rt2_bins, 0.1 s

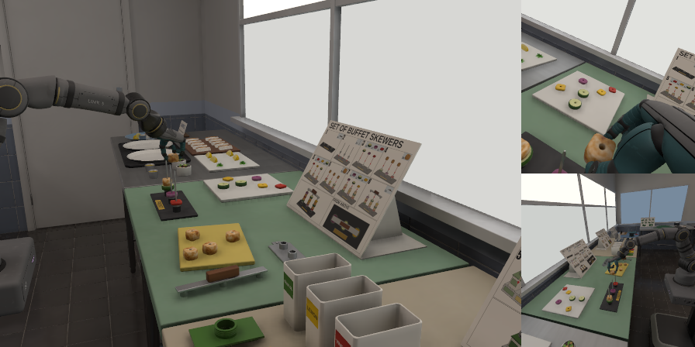R 579 234 169, 0 42 -91, 100 -1 0, 16, tips 13 18 104, 12 57 106, 6 37 58. Base. Camera 367 -1153 473, 32 91 -25, 94 -34 -1

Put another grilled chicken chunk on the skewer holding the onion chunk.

0 128 128 128 128 128 128 250 128 128 128 128 128 128 128 128 128 128 128 128
